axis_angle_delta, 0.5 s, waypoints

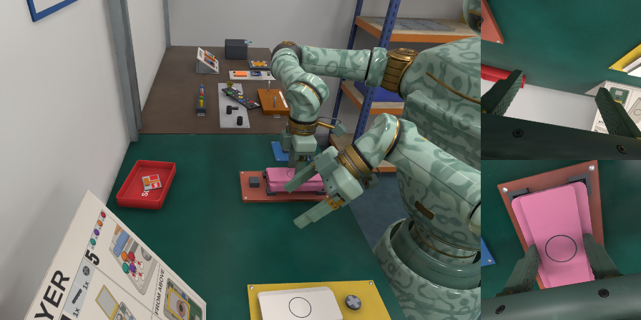R 477 -157 846, 0 1 -100, 31 95 1, 55. L 576 -1 904, 67 -23 -71, 32 95 0, 94. Base. Camera 890 416 1338, -34 -76 -56, -92 39 4

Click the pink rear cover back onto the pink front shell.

right position: 0.0 0.0 -0.3; gripper: 6.9
left position: 0.0 0.0 0.0
base: 0.0 0.0 0.0
